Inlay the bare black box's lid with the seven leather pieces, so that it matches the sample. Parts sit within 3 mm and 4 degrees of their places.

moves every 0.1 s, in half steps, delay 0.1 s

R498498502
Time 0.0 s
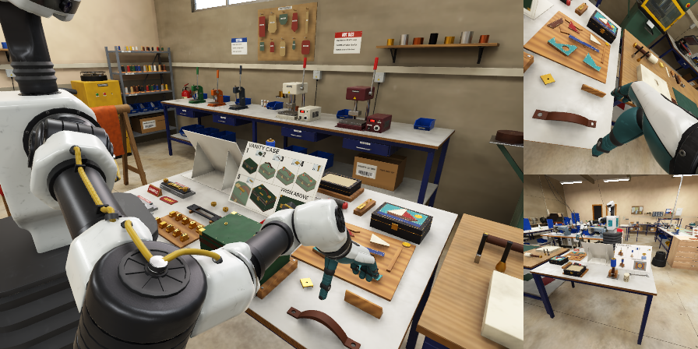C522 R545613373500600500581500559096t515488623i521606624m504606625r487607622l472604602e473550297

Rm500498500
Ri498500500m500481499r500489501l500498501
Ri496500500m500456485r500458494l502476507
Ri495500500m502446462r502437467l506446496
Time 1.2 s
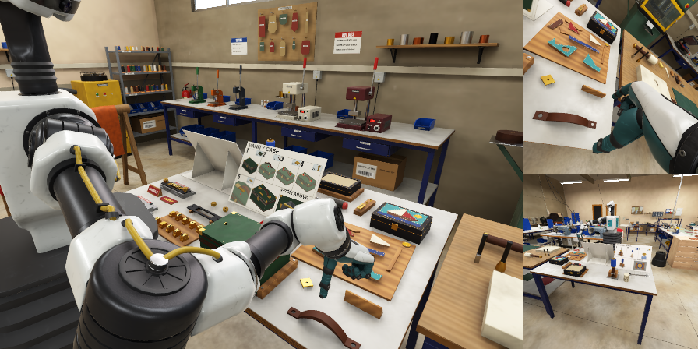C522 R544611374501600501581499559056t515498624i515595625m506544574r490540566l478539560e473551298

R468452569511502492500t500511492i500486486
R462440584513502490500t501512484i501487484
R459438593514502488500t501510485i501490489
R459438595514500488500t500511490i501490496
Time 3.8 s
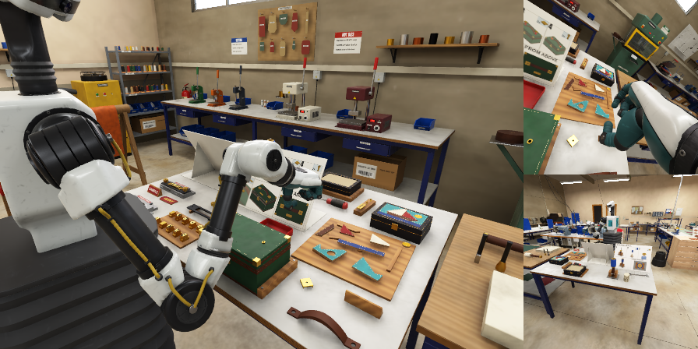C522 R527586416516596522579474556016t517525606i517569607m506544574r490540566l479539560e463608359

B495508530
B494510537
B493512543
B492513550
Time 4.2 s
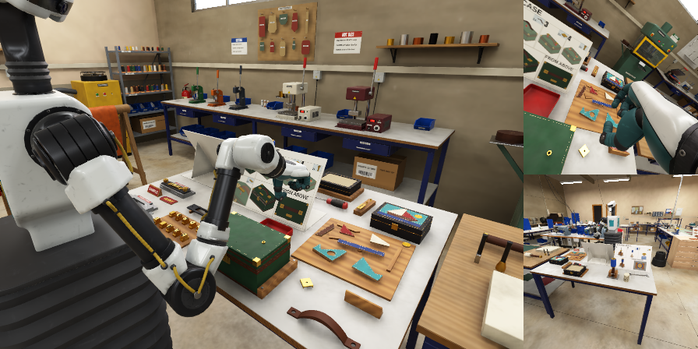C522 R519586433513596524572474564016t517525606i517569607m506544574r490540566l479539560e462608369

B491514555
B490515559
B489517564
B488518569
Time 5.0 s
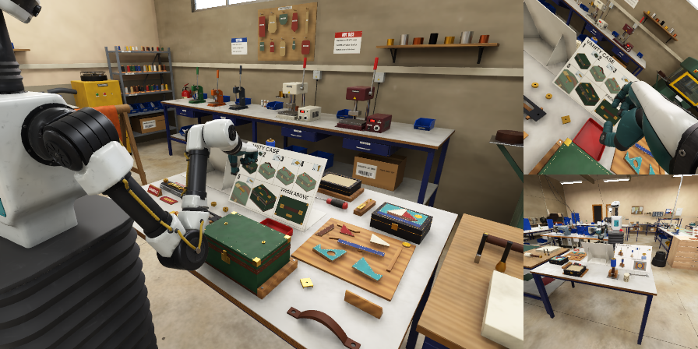C522 R478586482503596527541475587016t517525606i517569607m506544574r490540566l479539560e450608401

B485522584
B485522586
B485522587
B485522587
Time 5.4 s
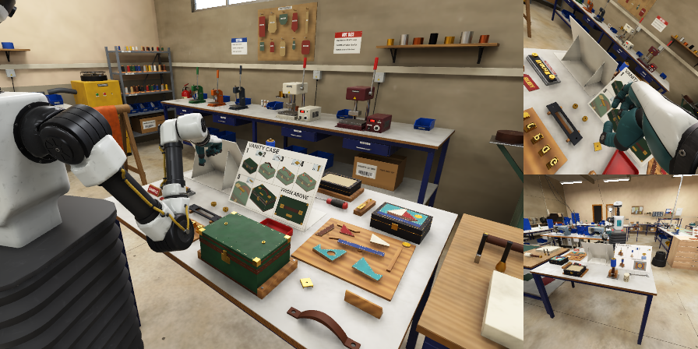C522 R448586502497596527521475594016t517525606i517569607m506544574r490540566l479539560e440608414

B484522587
B485522585
B485521583
B486521583
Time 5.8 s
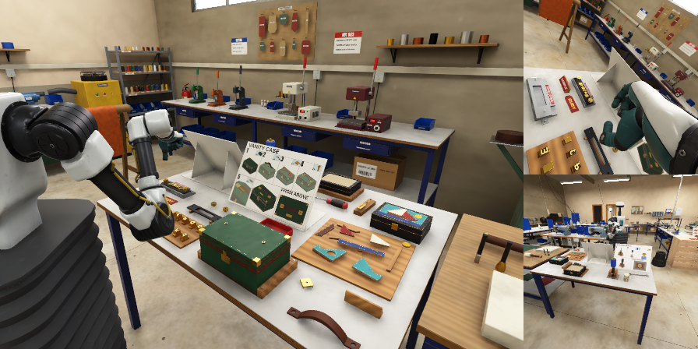C522 R404586516489596525493475596016t517525606i517569607m506544574r490540566l479539560e419608431

B486520580
B487520577
B487519573
B488518570
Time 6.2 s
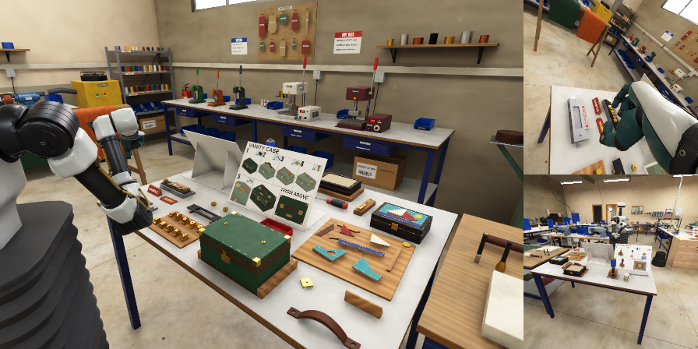C522 R371586518485596522474475593016t517525606i517569607m506544574r490540566l479539560e405608438

B489517565
B490516561
B490515556
B491513550
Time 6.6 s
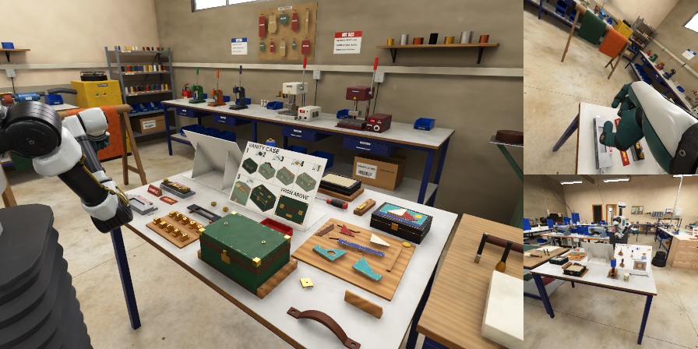C522 R337586513480596518455475585016t517525606i517569607m506544574r490540566l479539560e385608442

B492512544
B494510539
B495508533
B496507526
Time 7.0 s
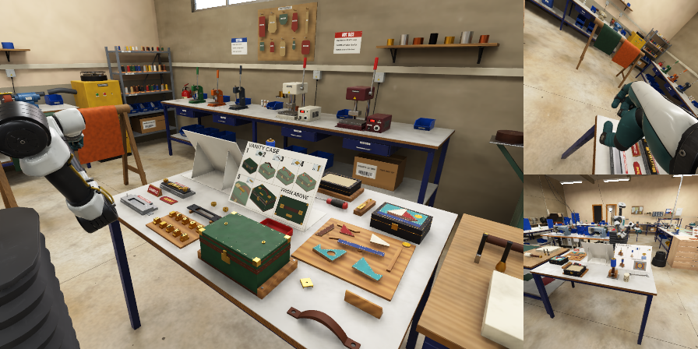C522 R320586508478596516446474580016t517525606i517569607m506544574r490540566l479539560e377608443

B497505519
B498503512
B499502506
hold
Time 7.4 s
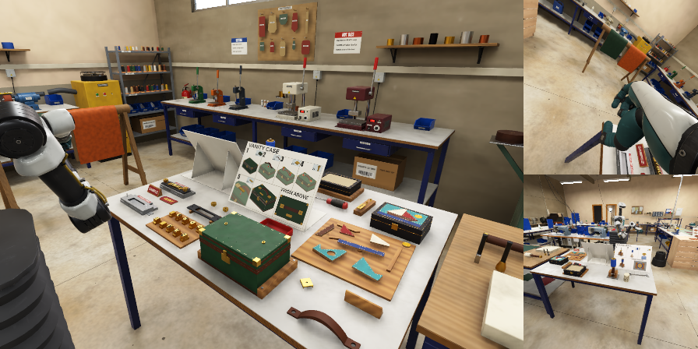C522 R312586505478596515442474577016t517525606i517569607m506544574r490540566l479539560e371608442

hold
hold
B502500500
B505501500
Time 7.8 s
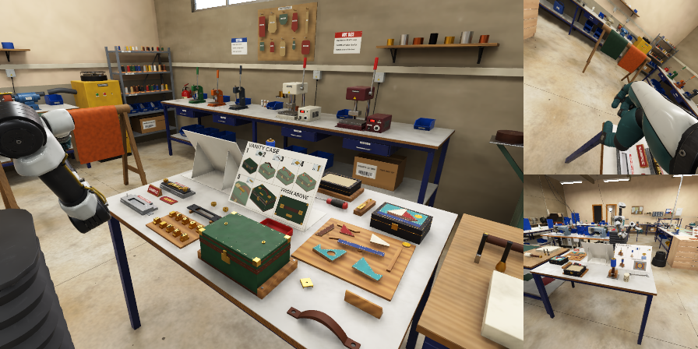C522 R312586505477596515442474577016t517525606i517569607m506544574r490540566l479539560e371608442

B509501500
B514502500
B519503500
B522503500
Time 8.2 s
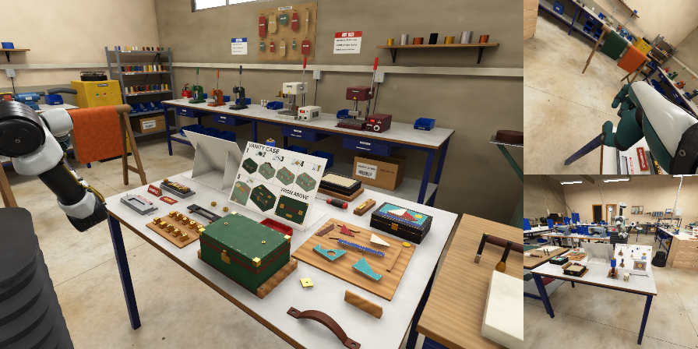C522 R308586508477596515442474577016t517525606i517569607m506544574r490540566l479539560e366608446

B526504501
B530504501
B533505500
B537505500
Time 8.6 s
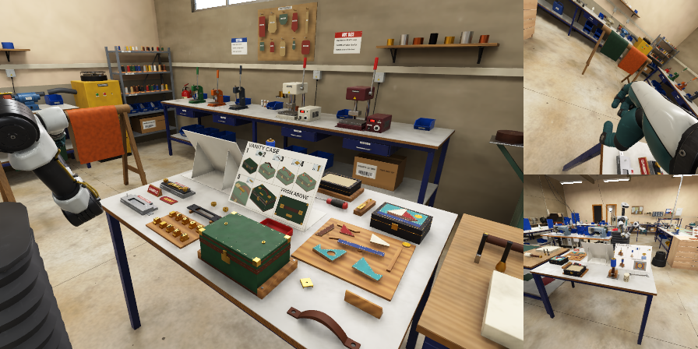C522 R300586516477596515442474577016t517525606i517569607m506544574r490540566l479539560e360608452

B541506500
B543506500
B545506500
B547506501
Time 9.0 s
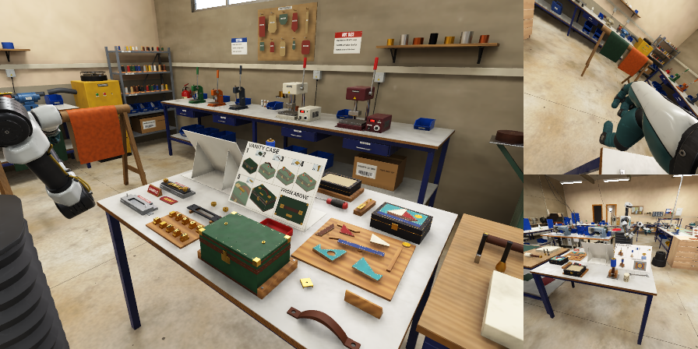C522 R287586528478596515442474577016t517525606i517569607m506544574r490540566l479539560e347608464

B549507501
B551508500
B552507500
B553507500
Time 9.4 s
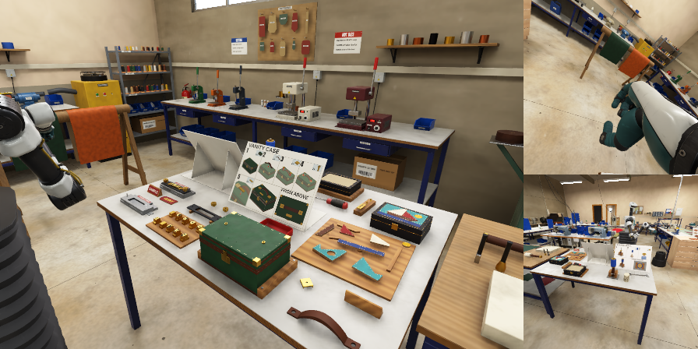C522 R271586542477596515442474577016t517525606i517569607m506544574r490540566l479539560e332608478

B554508501
B554508501
B554507500
B553507500
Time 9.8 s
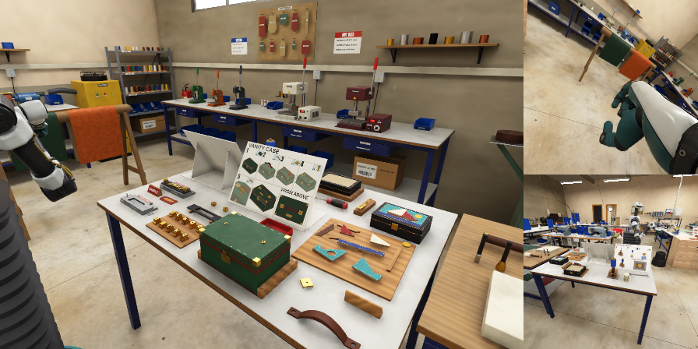C522 R251586560478596515441474577016t517525606i517569607m506544574r490540566l479539560e310608498

B551507500
B550507500
B548507500
B546507501
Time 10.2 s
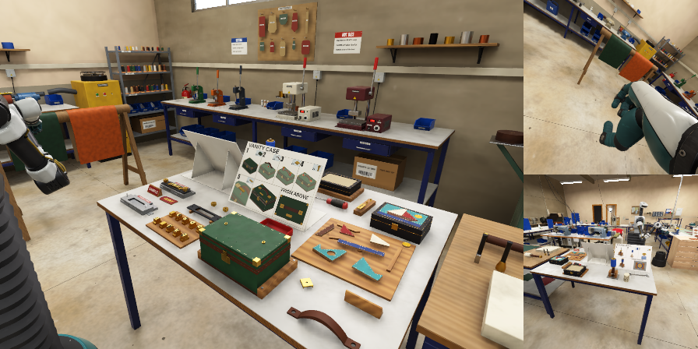C522 R235586575478596515441475577016t517525606i517569607m506544574r490540566l479539560e294608513

B544507501
B543506500
B538505500
B535505500
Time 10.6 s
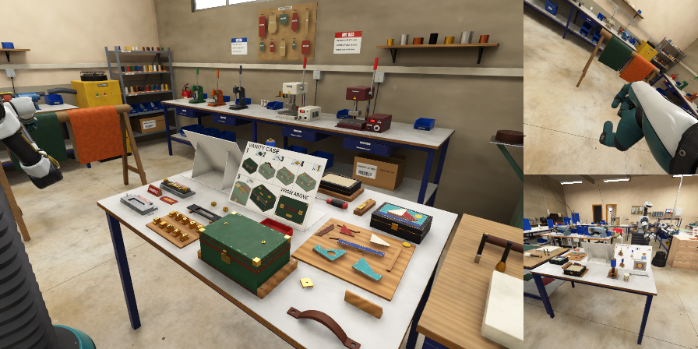C522 R223586586478596515441475577016t517525606i517569607m506544574r490540566l479539560e284608523

B532505500
B528504500
B525503501
B521503500
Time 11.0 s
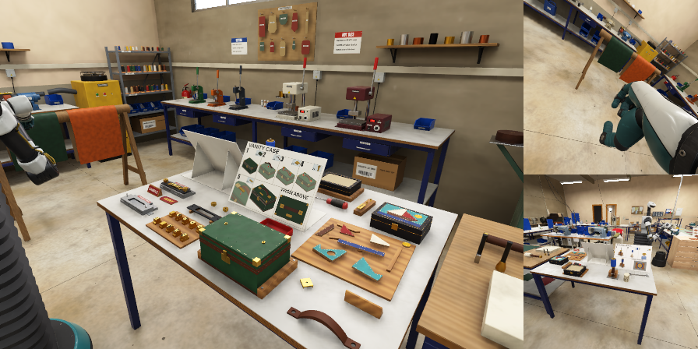C522 R212586596478596515441474577016t517525606i517569607m506544574r490540566l479539560e272608534

B516502500
B512501500
B508501500
hold
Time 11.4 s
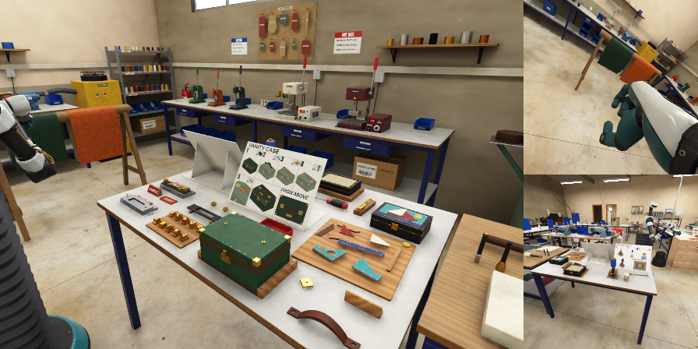C522 R208586600477596515441474577016t517525606i517569607m506544574r490540566l479539560e268608538

B502500499
B504500496
B507501491
B511501487
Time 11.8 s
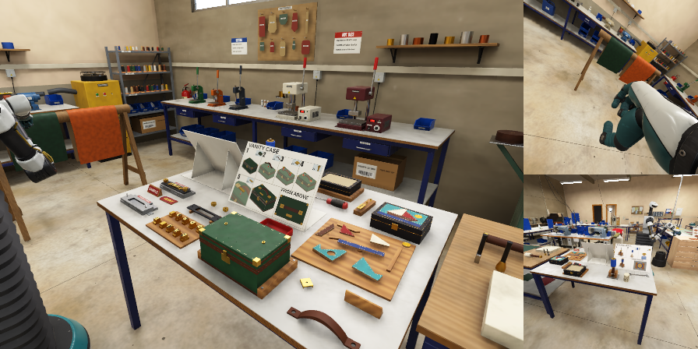C522 R209586601477596515442474577016t517525606i517569607m506544574r490540566l479539560e267608539

B515501484
B519502481
B522502477
B525502473
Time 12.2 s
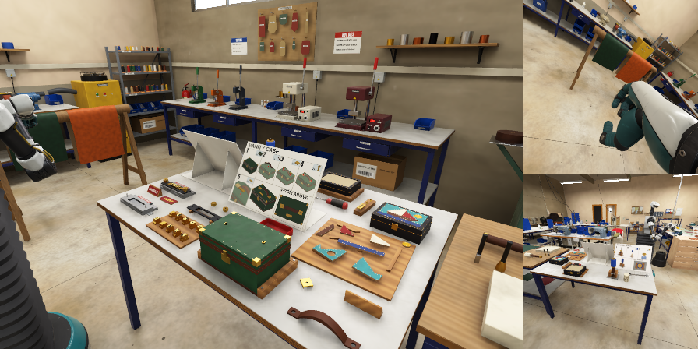C522 R211586608478596516447474581016t517525606i517569607m506544574r490540566l479539560e266608542

B528502470
B531502467
B534503464
B536503462
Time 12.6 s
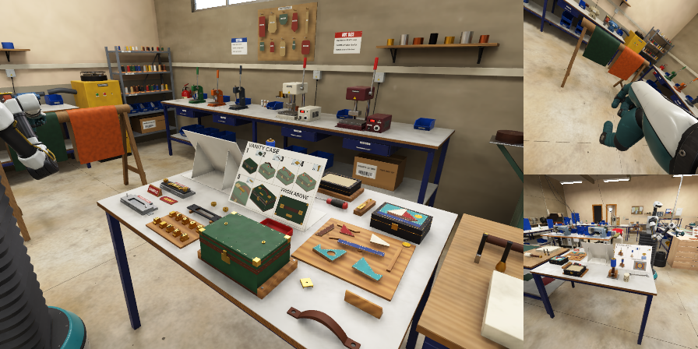C522 R215586617480596518454474585016t517525606i517569607m506544574r490540566l479539560e265608546

B539503459
B542502455
B544502453
B546503452
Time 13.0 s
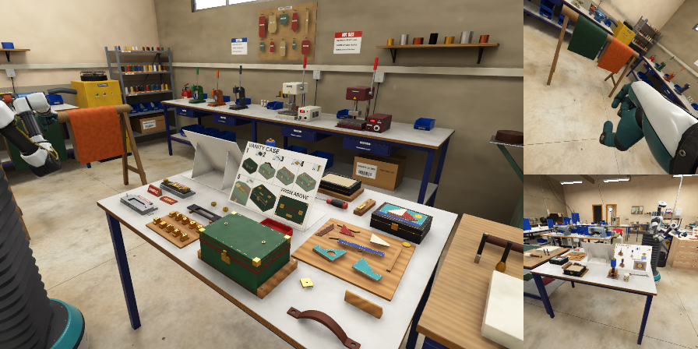C522 R223586631482596521465474590016t517525606i517569607m506544574r490540566l479539560e263608554

B548503450
B549503448
B550503446
B552503445
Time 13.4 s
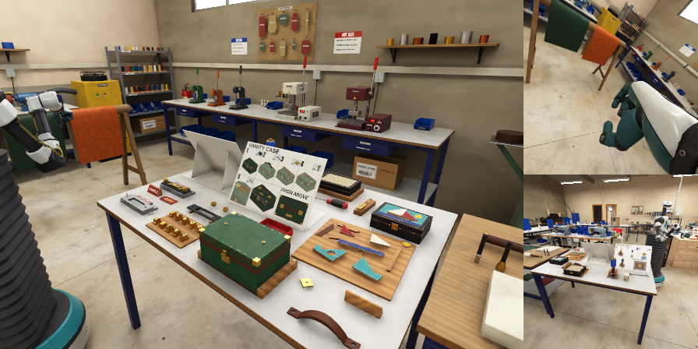C522 R234586646486596523479474594016t517525606i517569607m506544574r490540566l479539560e262608564

B553502444
B553502444
B553503443
B554503443
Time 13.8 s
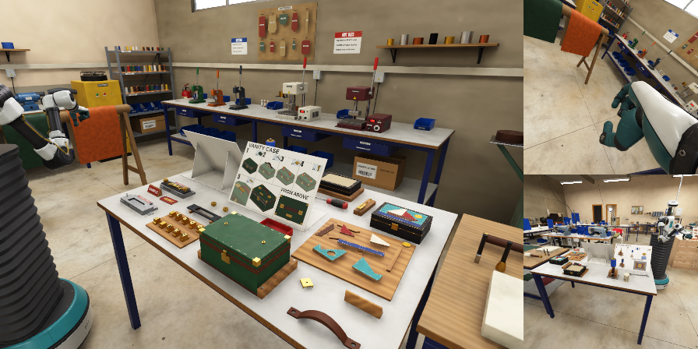C522 R252586662490596525497474597016t517525606i517569607m506544574r490540566l479539560e264607577

B555503442
B554503443
B554503443
B553502444
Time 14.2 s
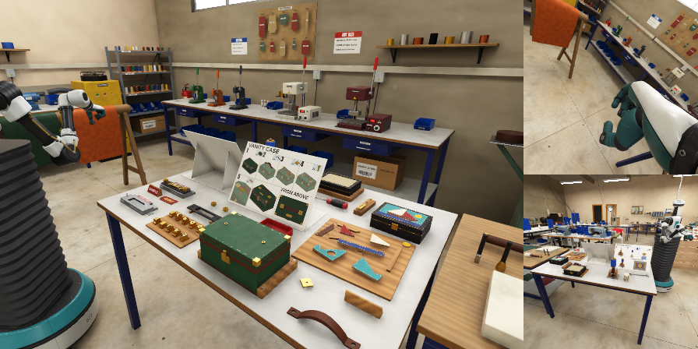C522 R269586674495596526513474596016t517525606i517569607m506544574r490540566l479539560e267608588

B553502444
B550503446
B550503447
B548503449
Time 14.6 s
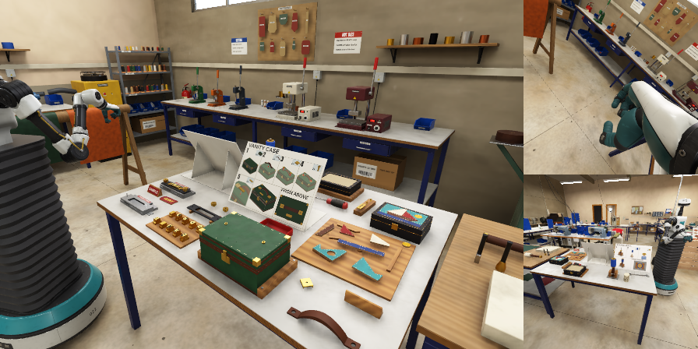C522 R286586681498596527527475593016t517525606i517569607m506544574r490540566l479539560e271607595

B546502451
B545502453
B543503455
B540503457
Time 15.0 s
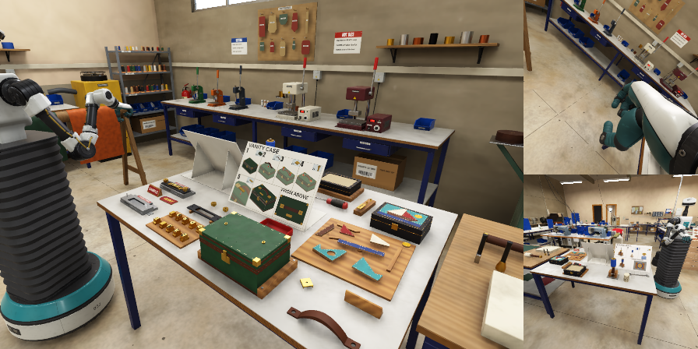C522 R303586686502596527540474588016t517525606i517569607m506544574r490540566l479539560e276608603

B537502460
B535502463
B532503466
B528502470
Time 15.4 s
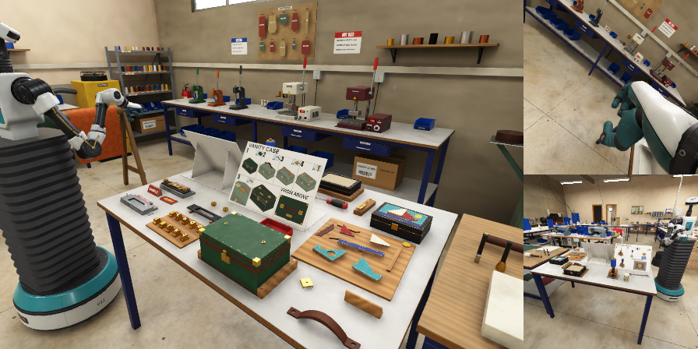C522 R319586688506596526551474582016t517525606i517569607m506544574r490540566l479539560e282608610

B526502473
B523502476
B520502479
B516501482
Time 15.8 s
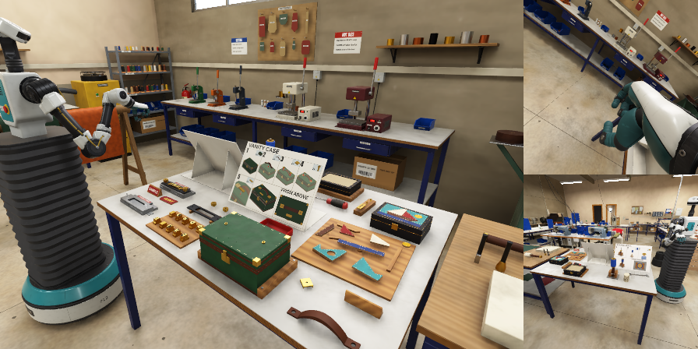C522 R328586688508596526557474578016t517525606i517569607m506544574r490540566l479539560e286608613

B513501486
B509501490
B506501494
hold
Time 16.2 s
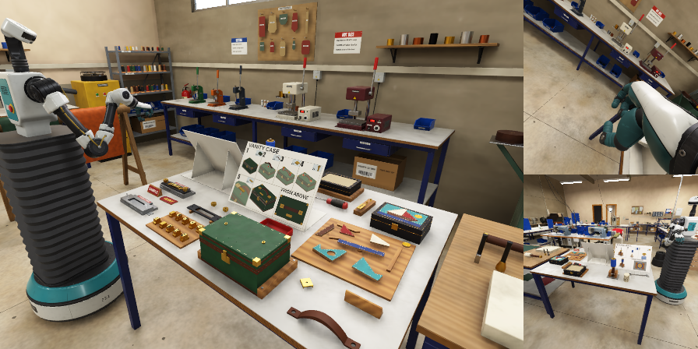C522 R332586688509596526559474576016t517525606i517569607m506544574r490540566l479539560e287608615

B503500499
B506501497
B511502494
B516502492
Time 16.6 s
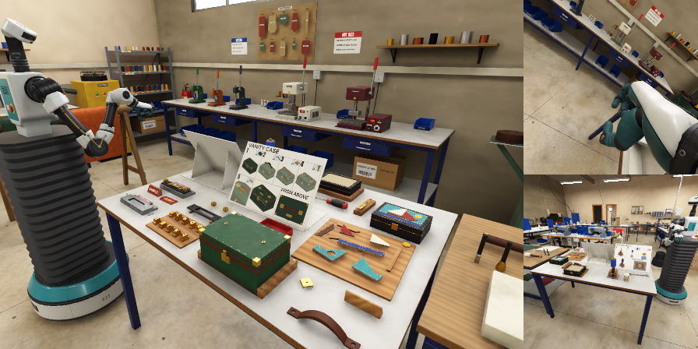C522 R333586688509596526560474576016t517525606i517569607m506544574r490540566l479539560e288608616

B522503490
B526504488
B530504485
B533504484
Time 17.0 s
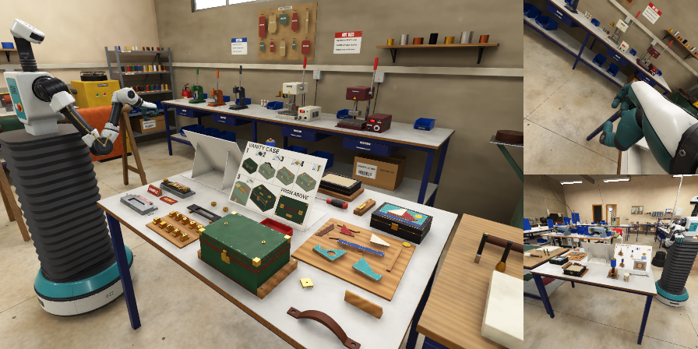C522 R340586693510596525562474574016t517525606i517569607m506544574r490540566l479539560e291608621

B538505482
B541506480
B544506478
B546506478
